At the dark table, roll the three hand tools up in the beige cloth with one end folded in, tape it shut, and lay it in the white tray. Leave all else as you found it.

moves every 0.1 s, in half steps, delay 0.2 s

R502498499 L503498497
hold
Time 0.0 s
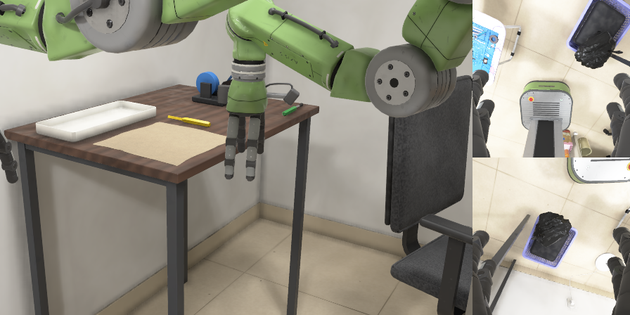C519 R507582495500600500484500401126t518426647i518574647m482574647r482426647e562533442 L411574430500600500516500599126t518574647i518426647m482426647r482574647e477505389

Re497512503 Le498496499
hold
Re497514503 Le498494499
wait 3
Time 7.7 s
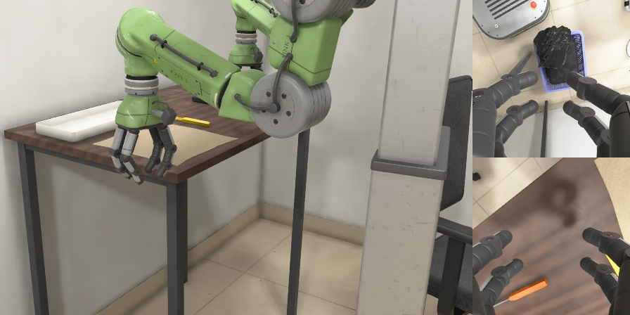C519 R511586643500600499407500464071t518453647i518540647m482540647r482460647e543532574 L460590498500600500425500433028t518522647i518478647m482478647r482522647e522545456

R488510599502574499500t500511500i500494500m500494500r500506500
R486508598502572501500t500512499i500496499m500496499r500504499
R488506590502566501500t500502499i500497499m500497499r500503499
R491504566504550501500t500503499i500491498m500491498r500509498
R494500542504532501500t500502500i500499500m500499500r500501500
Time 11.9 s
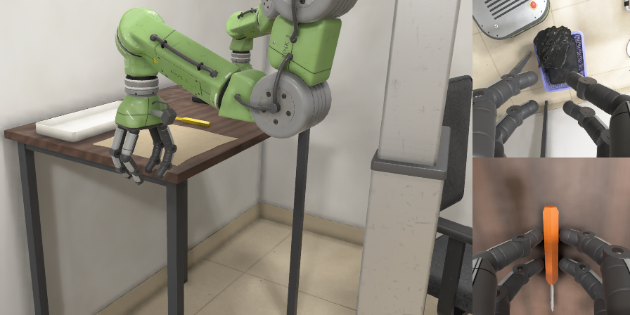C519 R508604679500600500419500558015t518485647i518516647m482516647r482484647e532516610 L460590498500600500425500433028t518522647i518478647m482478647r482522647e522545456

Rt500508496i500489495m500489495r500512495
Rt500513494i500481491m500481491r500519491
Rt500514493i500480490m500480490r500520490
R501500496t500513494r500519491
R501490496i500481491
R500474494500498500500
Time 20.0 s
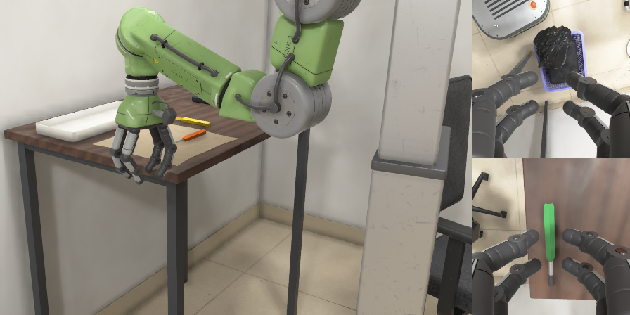C519 R547590684500600500412500548023t518480647i518520647m482520647r482480647e551519608 L460590498500600500425500433028t518522647i518478647m482478647r482522647e522545456

R501500498t500495500i500505500m500505500r500495500
R501506498
R501512498i500505500m500505500r500495500
R502516499
R504526499
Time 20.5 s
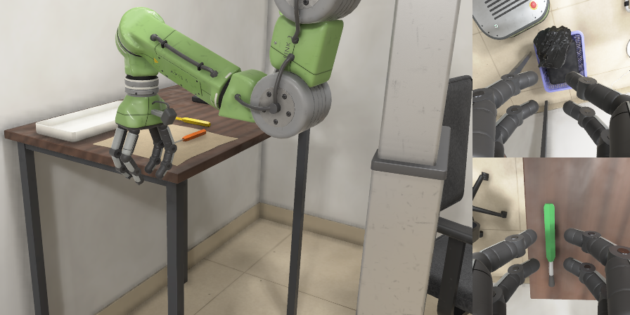C519 R547591684500600500412500548030t518477647i518523647m482523647r482477647e551519608 L460590498500600500425500433028t518522647i518478647m482478647r482522647e522545456

R506538500
R504544499
R502540499502498499500
R502530499
R501518498
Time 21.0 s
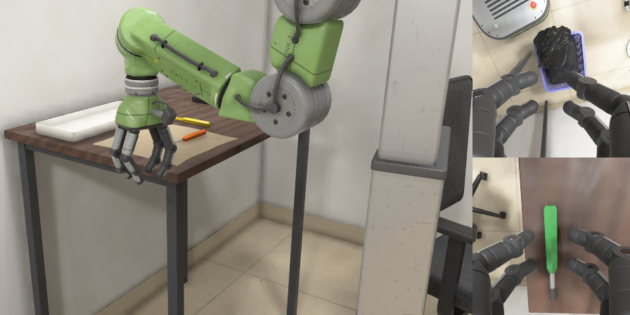C519 R548600685500600500412500547034t518475647i518525647m482525647r482475647e551520610 L460590498500600500425500433028t518522647i518478647m482478647r482522647e522545456

R501506496
R501500496
hold
hold
Rt500505500i500495500m500494500r500506500
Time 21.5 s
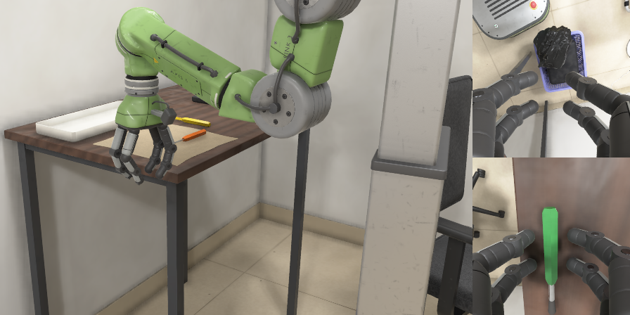C519 R548604685501600501412500547034t518475647i518525647m482525647r482475647e551520610 L460590498500600500425500433028t518522647i518478647m482478647r482522647e522545456

hold
Rt500505500i500495500m500494500r500506500
Rt500505500i500495500m500494500r500506500
Rt500505500i500495500m500494500r500506500
Rt500505500i500495500m500494500r500506500
Rt500505500i500495500m500494500r500506500
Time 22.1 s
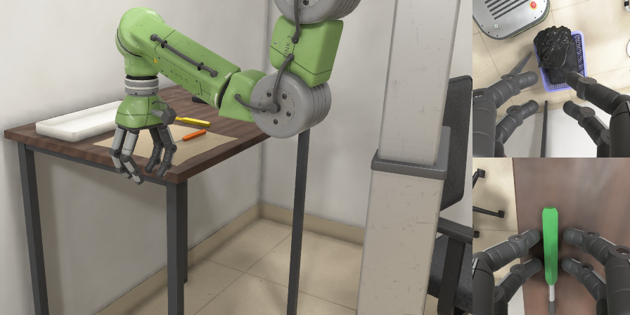C519 R548604685501600501412500547023t518481647i518520647m482519647r482481647e551520610 L460590498500600500425500433028t518522647i518478647m482478647r482522647e522545456

Rt500505500i500495500m500499500r500501500
Rt500502499i500496499m500495498r500505498
Rt500507496i500489495m500487494r500513494
Rt500512494i500482492m500480491r500520491
Rt500514494i500480491m500478490r500521490
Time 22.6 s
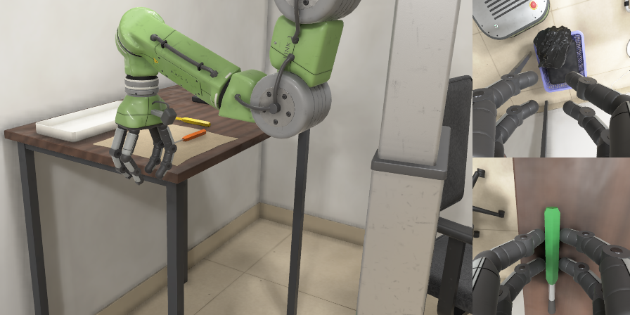C519 R548604685501600501412500547013t518486647i518516647m482515647r482486647e551520610 L460590498500600500425500433028t518522647i518478647m482478647r482522647e522545456

R501492498i500481492m500479491
R501480498
R494466492500494500500
R486456483500484500500
R471458471500468500500
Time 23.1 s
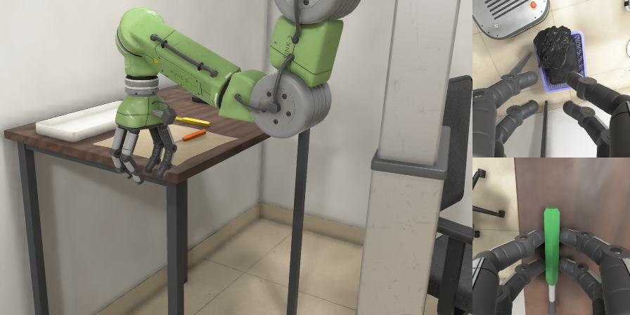C519 R548602685501600501411500546011t518487646i518515646m482514646r482487646e551520610 L460590498500600500425500433028t518522647i518478647m482478647r482522647e522545456

R456470458500450500500
R446482449498440499500
R440488447498436499500
R441492445498434501500
R441494443498432501500e484528456 Le500498500
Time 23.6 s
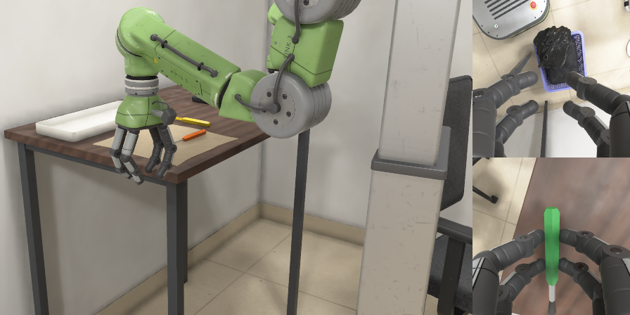C519 R538594676501600501400501509011t518487646i518515646m482514646r482487646e548525600 L460590498500600500425500433028t518522647i518478647m482478647r482522647e522545456

R443492446500432500500
R443494446500434500500
R441494445498434501500
R441496443498434499500
R441496445500434500500
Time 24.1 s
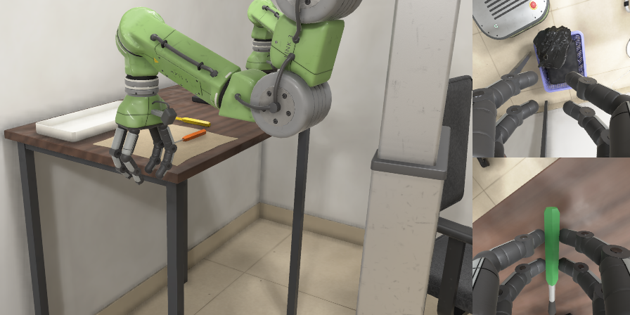C519 R522593662501600501414501449011t518487646i518515646m482514646r482487646e543531588 L460590498500600500425500433028t518522647i518478647m482478647r482522647e522545456

R441498445500432500500
R441498445498434501500
R441498443498434501500
R441496445499434502500
R443498446500434500500
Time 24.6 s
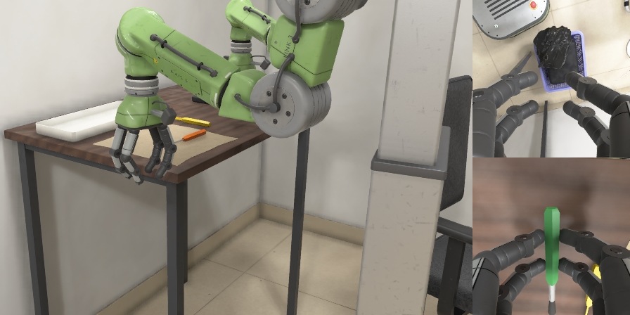C519 R506592647501600500459501409011t518487646i518515646m482514646r482487646e540534579 L460590498500600500425500433028t518522647i518478647m482478647r482522647e522545456

R443498446500434500500
R441500445498434499500
R441500445498434499500
R441500445499434502500
R443502446499434502500
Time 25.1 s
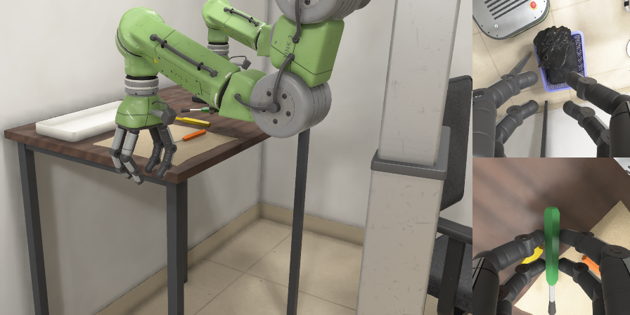C519 R490592633501600500519500402011t518487646i518515646m482514646r482487646e537536573 L460590498500600500425500433028t518522647i518478647m482478647r482522647e522545456

R443502446500434500500
R444504448498436499500
R449510452498442501500
R459518461499452502500
R474528474499468502500
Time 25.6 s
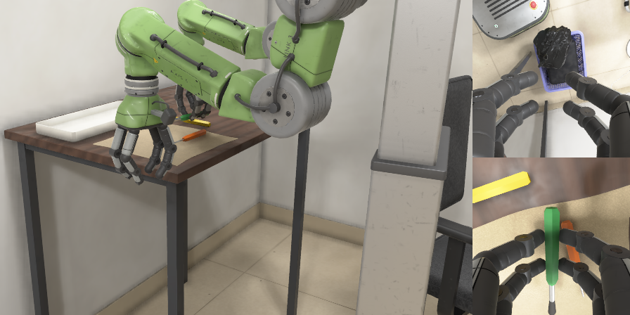C519 R475594619501600500572499430011t518487646i518515646m482514646r482487646e533537569 L460590497500600500425500433028t518522647i518478647m482478647r482522647e522545456

R487534486499484502500
R495536494
R501532498500500500500
R502518501
R502508499
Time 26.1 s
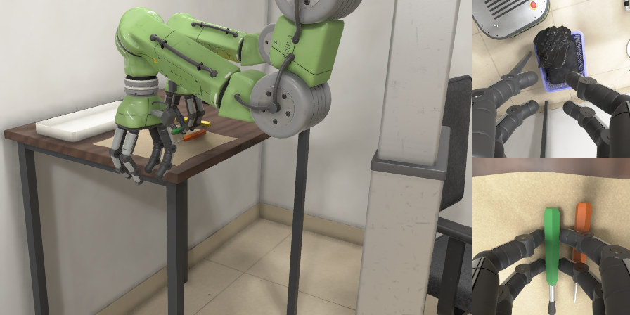C519 R469602615501600500584500446011t518487646i518515646m482514646r482487646e531538568 L460590497500600500425500433028t518522647i518478647m482478647r482522647e522545455

hold
hold
hold
hold
Rt500511495i500483493m500481492r500518492
